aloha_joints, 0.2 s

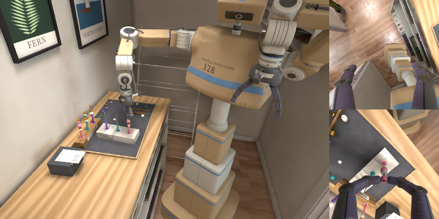R joints 96 46 -113 96 -70 2 68, 392 -353 162, 0 0 -100, 32 95 0, 11, tips 0 -14 130, 0 13 130. L joints 144 29 -112 108 -84 46 -108, 333 237 456, 0 0 -100, 0 -100 0, 126, tips 0 75 146, 0 -74 147. Torso joints 672. Base. Camera 978 363 806, -66 -52 -54, -64 77 4
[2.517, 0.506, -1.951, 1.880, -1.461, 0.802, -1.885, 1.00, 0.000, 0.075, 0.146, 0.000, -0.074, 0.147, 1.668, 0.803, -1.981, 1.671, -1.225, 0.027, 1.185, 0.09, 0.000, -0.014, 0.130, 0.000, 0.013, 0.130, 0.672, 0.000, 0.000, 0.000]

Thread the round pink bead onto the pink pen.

[2.517, 0.507, -1.951, 1.879, -1.462, 0.802, -1.885, 1.00, 0.000, 0.075, 0.146, 0.000, -0.074, 0.147, 1.658, 0.809, -1.981, 1.675, -1.212, 0.017, 1.183, 0.00, 0.000, -0.013, 0.129, 0.000, 0.009, 0.128, 0.672, 0.000, 0.000, 0.000]
